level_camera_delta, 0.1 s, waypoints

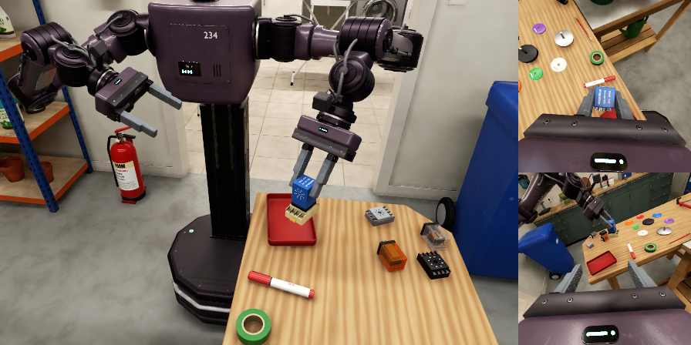R -193 331 665, 87 41 -27, -37 20 -91, 85. L 87 404 528, -38 82 -43, -75 0 66, 34. Camera 607, 0 58 82, 100 0 0

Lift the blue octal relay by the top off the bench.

R543538467493519518500 L409499523500497500466
